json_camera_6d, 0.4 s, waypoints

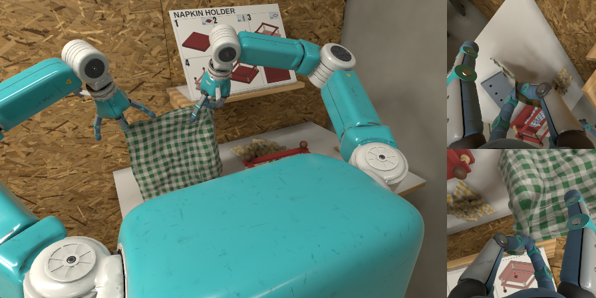R -37 -127 825, -19 55 81, -74 -62 25, 0, tips 0 3 118, 75 0 122, 0 9 124, -76 0 122. L -261 -62 742, 9 54 83, -43 -73 52, 0, tips 0 1 121, 76 0 122, 0 -5 123, -75 0 122. Base. Camera 603, -4 -87 -49
{"right": {"position": [-0.037, -0.127, 0.825], "rotation": [-0.644, 0.558, -0.523, -0.742, -0.623, 0.249], "gripper": 0.000, "thumb": [0.000, 0.003, 0.118], "index": [0.075, 0.000, 0.122], "middle": [0.000, 0.009, 0.124], "ring": [-0.076, 0.000, 0.122]}, "left": {"position": [-0.261, -0.062, 0.742], "rotation": [-0.898, 0.407, -0.169, -0.431, -0.734, 0.524], "gripper": 0.000, "thumb": [0.000, 0.001, 0.121], "index": [0.076, 0.000, 0.122], "middle": [0.000, -0.005, 0.123], "ring": [-0.075, 0.000, 0.122]}, "base": [0.000, 0.000, 0.000]}

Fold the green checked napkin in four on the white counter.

{"right": {"position": [-0.037, -0.124, 0.829], "rotation": [-0.653, 0.562, -0.507, -0.731, -0.644, 0.228], "gripper": 0.000, "thumb": [0.000, 0.030, 0.090], "index": [0.075, 0.000, 0.121], "middle": [0.000, -0.035, 0.066], "ring": [-0.075, 0.000, 0.122]}, "left": {"position": [-0.261, -0.058, 0.746], "rotation": [-0.898, 0.401, -0.182, -0.434, -0.737, 0.519], "gripper": 0.000, "thumb": [0.000, -0.030, 0.086], "index": [0.075, 0.000, 0.122], "middle": [0.000, 0.037, 0.064], "ring": [-0.075, 0.000, 0.122]}, "base": [0.000, 0.000, 0.000]}
